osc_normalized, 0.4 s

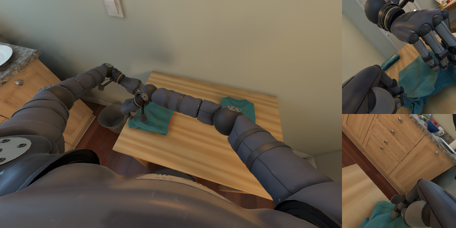R 375 285 836, -2 8 -100, -21 97 8, 0, tips 9 56 118, 20 38 121, 3 59 130, -13 47 122, -28 49 109. L 508 278 835, -8 -46 -89, 16 87 -46, 0, tips 15 -41 124, 22 -51 126, 3 -46 124, -13 -47 122, -28 -49 109. Camera 115 15 1431, 48 11 -87, 22 -98 0

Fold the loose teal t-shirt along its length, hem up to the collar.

[-0.084, 0.017, -0.072, 0.023, 0.011, 0.010, 1.00, 0.000, 0.000, 0.000, 0.000, 0.000, 0.000, 0.000, 0.000, 0.000, 0.000, 0.000, 0.000, 0.000, 0.000, 0.000, -0.015, 0.012, -0.079, -0.001, 0.002, -0.021, 1.00, 0.000, 0.000, 0.000, 0.000, 0.000, 0.000, 0.000, 0.000, 0.000, 0.000, 0.000, 0.000, 0.000, 0.000, 0.000]
